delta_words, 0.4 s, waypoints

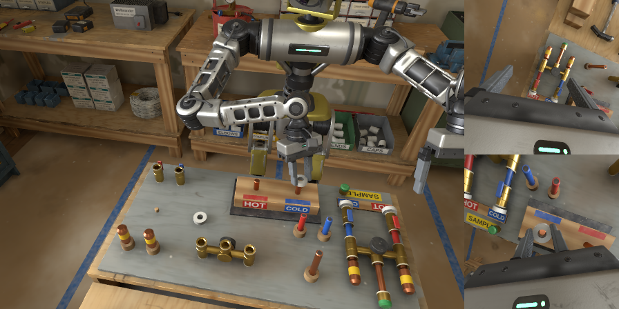R 193 616 579, 14 94 -31, -91 0 -41, 34. L 449 474 421, 0 93 -36, -100 0 2, 110. Base. Camera 739, 0 67 74, 100 0 0

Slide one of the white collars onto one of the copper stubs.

R down 8 away 1 close 10 L right 0 B500500500
